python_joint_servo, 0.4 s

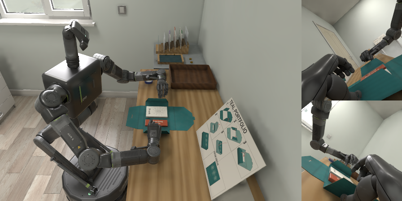R joints 53 16 -52 62 136 -78 -92, 455 57 44, -28 76 -59, -21 55 81, 39, tips 16 10 124, 15 84 125, 6 44 75, -10 40 66, -21 39 60. L joints 4 45 17 92 129 -80 -78, 407 322 75, 28 -72 -64, -23 60 -77, 45, tips 15 -17 124, 21 -77 125, 4 -77 125, -13 -78 121, -27 -80 110. Torso joints 229. Base. Camera 771 -752 907, -30 74 -61, 93 38 1
right.servo_j([0.933, 0.274, -0.910, 1.082, 2.368, -1.355, -1.611])
right.gripper.move(0.039)
right.move_thumb(0.016, 0.010, 0.124)
right.move_index(0.015, 0.084, 0.125)
right.move_middle(0.006, 0.044, 0.075)
right.move_ring(-0.010, 0.040, 0.066)
right.move_little(-0.021, 0.039, 0.060)
left.servo_j([0.068, 0.785, 0.293, 1.605, 2.257, -1.400, -1.360])
left.gripper.move(0.045)
left.move_thumb(0.015, -0.017, 0.124)
left.move_index(0.021, -0.077, 0.125)
left.move_middle(0.004, -0.077, 0.125)
left.move_ring(-0.013, -0.078, 0.121)
left.move_little(-0.027, -0.080, 0.110)
torso.move(0.229)
base.move(0.000, 0.000, 0.000)

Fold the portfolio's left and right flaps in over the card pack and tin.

right.servo_j([0.933, 0.266, -0.912, 1.101, 2.358, -1.334, -1.595])
right.gripper.move(0.040)
right.move_thumb(0.016, 0.009, 0.124)
right.move_index(0.015, 0.085, 0.125)
left.servo_j([0.068, 0.784, 0.293, 1.604, 2.258, -1.400, -1.361])
left.move_thumb(0.016, -0.017, 0.124)
left.move_ring(-0.013, -0.077, 0.121)
